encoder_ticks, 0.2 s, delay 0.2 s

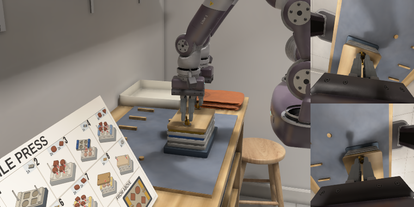R joints -18 13 29 103 -1 35 -71, 398 -82 132, 1 -1 -100, -100 1 -1, 12. L joints -18 12 30 102 0 35 -63, 397 81 134, 1 0 -100, 99 15 1, 12. Torso joints 685. Base. Camera 151 1191 548, 29 -91 -31, -95 -30 -1
1844,2192,2384,3214,2038,2447,1241,12,1846,2183,2392,3213,2046,2445,1330,12,685,0,0,2048

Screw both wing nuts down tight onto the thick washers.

1844,2192,2384,3213,2034,2445,1359,15,1849,2187,2390,3209,2053,2448,1113,15,685,0,0,2048
